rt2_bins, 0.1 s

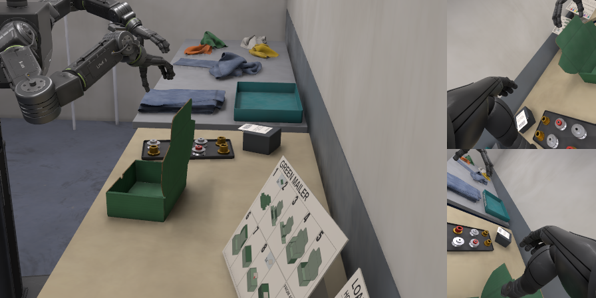R 466 -193 353, 25 20 -95, 72 61 32, 67, tips 13 -1 104, 17 79 106, 3 79 105, -11 79 102, -23 80 90. L 464 188 354, 24 -20 -95, -73 61 -31, 81, tips 13 22 97, 18 -101 97, 3 -101 98, -10 -102 95, -24 -98 77. Base. Camera 402 -1900 787, 15 92 -36, 99 -15 2

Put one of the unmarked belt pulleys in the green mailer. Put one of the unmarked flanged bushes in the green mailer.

0 128 129 128 128 128 128 42 128 128 128 128 128 128 128 128 128 128 128 128 128 128 128 128 129 128 128 128 128 0 128 128 128 128 128 128 128 128 128 128 128 128 128 128 128 128 128 128
